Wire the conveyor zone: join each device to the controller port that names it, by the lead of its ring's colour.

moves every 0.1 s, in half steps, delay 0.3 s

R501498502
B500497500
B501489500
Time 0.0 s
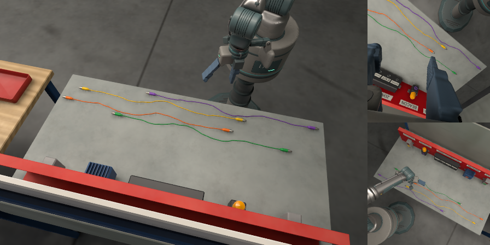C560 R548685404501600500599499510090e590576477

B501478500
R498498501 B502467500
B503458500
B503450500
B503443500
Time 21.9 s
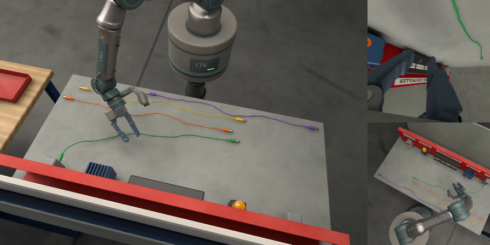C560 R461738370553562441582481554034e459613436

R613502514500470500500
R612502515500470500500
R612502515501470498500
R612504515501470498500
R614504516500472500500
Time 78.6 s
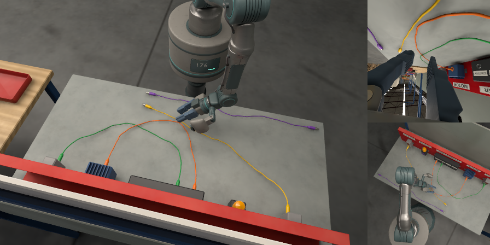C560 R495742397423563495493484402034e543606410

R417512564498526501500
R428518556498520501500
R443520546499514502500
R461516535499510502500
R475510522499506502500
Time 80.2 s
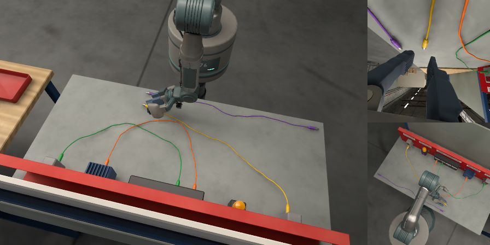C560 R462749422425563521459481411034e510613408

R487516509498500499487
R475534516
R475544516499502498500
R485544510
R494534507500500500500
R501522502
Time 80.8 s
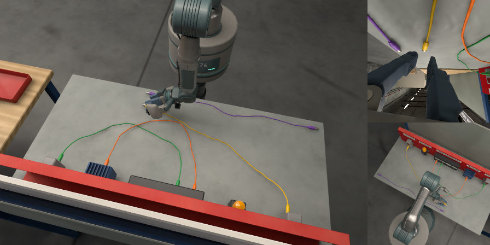C560 R459753424425563520459481411021e507617407

R503512503
R501504502
hold
R500502500
hold
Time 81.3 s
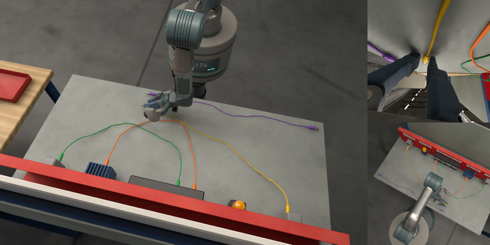C560 R457761425426564521459481411020e503625405

hold
R502500501498500499480
hold
hold
R500498500
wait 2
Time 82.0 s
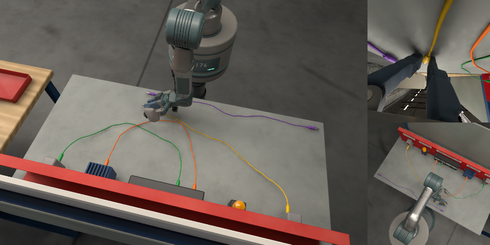C560 R457761425426564521459482411013e503625405

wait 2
R502476492499492502500
R503454482500484500500
R504442470500476500500
R505440462500470500500
R507450454499464502500
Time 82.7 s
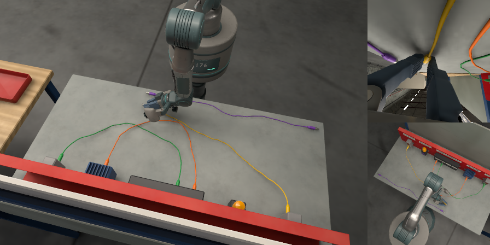C560 R457758423425564518462481409013e504620406

R507462448499462502500
R507474446499462502500
R510482445500462500500
R512488445500462500500
R511490447498462499500
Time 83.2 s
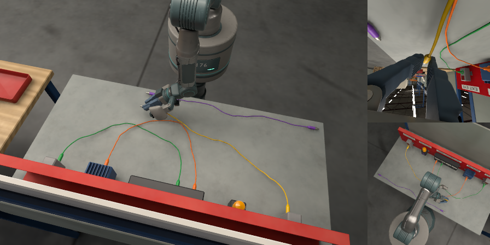C560 R458747412423564497488481403013e507610409

R509490446498462499500
R509490446500462500500
R512490445500462500500
R514490446498462499500
R511490447498462499500
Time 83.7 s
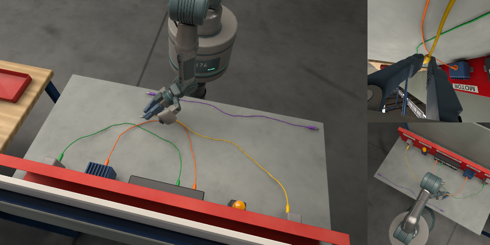C560 R461743395430564468526481405013e504607412

R511490447498462501500
R511490447500462500500
R513490448500462500500
R513490448498462499500
R515490448498460499500
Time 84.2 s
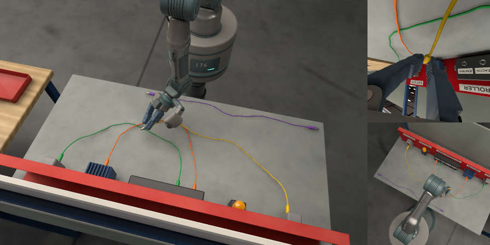C560 R463742381443564448555481418013e499606414

R513490448500460500500
R512490449500462500500
R513488448500462500500
R512488443500462500500
R511490432501462498500
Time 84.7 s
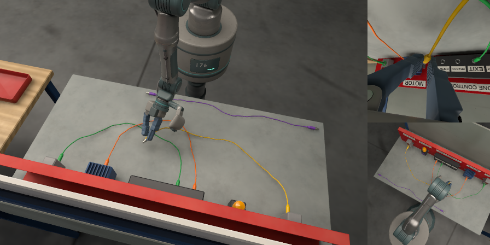C560 R467740365468563430582482446013e490604419

R507494423501464498500
R501496423500472500500
R498498429500482500500
R497498445498490499500
R496496463
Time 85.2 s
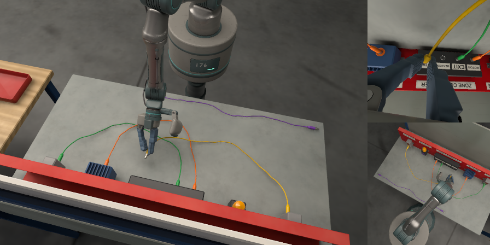C560 R469739348492564423595481474013e486605420

R498496485
R501496496500500500500
hold
hold
hold
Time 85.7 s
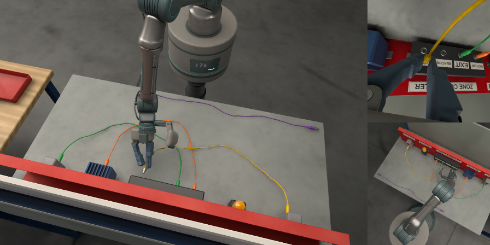C560 R468739335499563423597481483013e485610418

hold
hold
R503496505
hold
hold
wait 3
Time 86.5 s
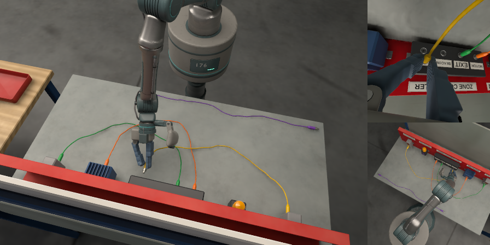C560 R468739335499563423597481483013e485609418

hold
R501518498500498500500
R498538493
R498546491502498501500
R498538493502498501500
R500524494
R500512494
R500502492
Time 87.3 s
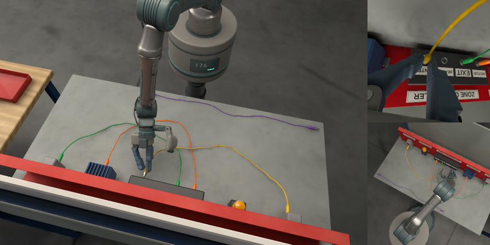C560 R468748333500564423597481484013e483618415

R498498491
R499496489
R499496489
R500496492
R500496492
